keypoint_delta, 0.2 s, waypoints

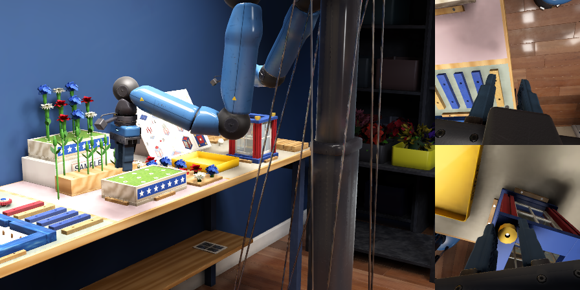R 69 387 2490, 0 100 0, 12 0 99, 31. L -273 416 1678, -6 100 1, 60 4 -80, 33. Base. Camera 1425, 0 21 98, 100 0 0

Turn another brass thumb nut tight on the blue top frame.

R500499501524500502475500496 L500500500 B500500500
